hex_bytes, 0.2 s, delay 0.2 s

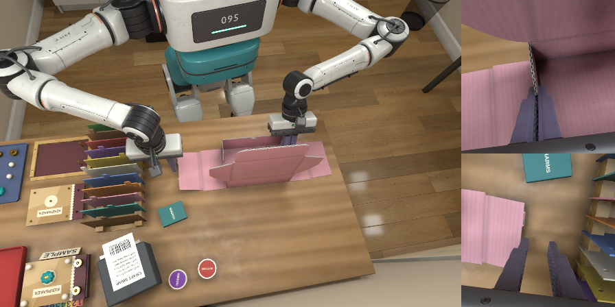R -149 740 276, 3 100 0, -99 3 -12, 30. L 222 772 319, 6 88 -47, -99 0 -13, 3. Base. Camera 791, 5 91 40, 100 -6 0

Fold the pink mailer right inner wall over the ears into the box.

7F77868298927FE7FEC3E800800800800800800FFF800800800
